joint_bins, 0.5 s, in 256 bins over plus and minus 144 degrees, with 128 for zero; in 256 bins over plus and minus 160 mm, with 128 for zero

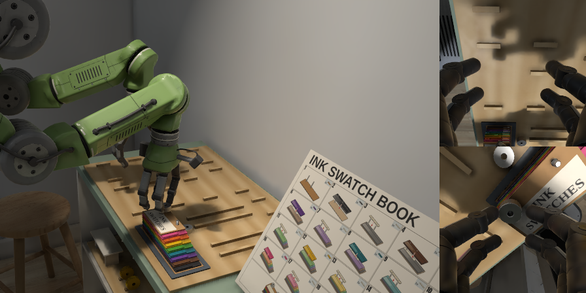R joints -10 -47 84 70 129 142 -87, 372 -127 816, -6 6 -100, -72 -69 0, 27, tips 18 -21 147, 18 22 147, -18 22 147, -18 -22 146. L joints -23 -36 82 67 120 148 -37, 396 64 843, 0 0 -100, 100 0 0, 69, tips 18 42 147, 18 -42 147, -18 -42 147, -18 42 147. Torso joints 652. Base. Camera -11 -1059 1368, 46 80 -38, 88 -48 5

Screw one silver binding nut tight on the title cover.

128 128 128 128 125 130 98 55 128 128 128 128 128 128 128 128 128 128 128 128 128 128 128 128 128 128 128 140 128 128 128 128 128 128 128 128 128 128 128 128 128 128 128 128
